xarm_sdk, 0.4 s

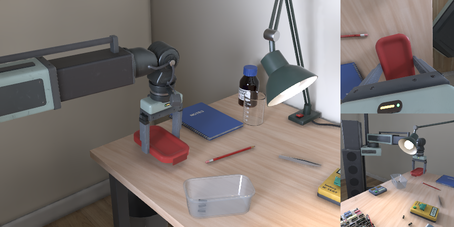R 493 -523 54, 5 4 -100, -71 71 -1, 97. Camera -515 -660 653, 89 10 -45, 10 -99 -1
arm.set_servo_cartesian([493.1, -523.1, 54.0, -179.6, 4.0, -134.8])
arm.set_gripper_position(750)

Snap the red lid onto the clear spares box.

arm.set_servo_cartesian([492.8, -522.7, 94.0, -179.6, 3.8, -134.8])
arm.set_gripper_position(641)
